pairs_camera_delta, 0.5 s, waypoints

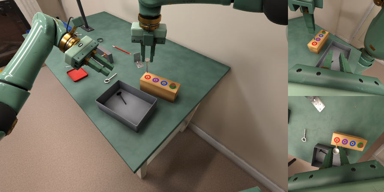R 13 -147 499, -2 62 78, 100 6 -2, 21. L -125 -92 447, 81 54 24, -31 73 -60, 22. Camera 464, 0 -64 -77

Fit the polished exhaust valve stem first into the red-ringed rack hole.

R: position x=+3 y=+4 z=+13 rotation rx=-0.1 ry=+1.4 rz=-1.1 grip=-21 | L: position x=-4 y=+2 z=-2 rotation rx=-0.2 ry=+0.3 rz=+0.3
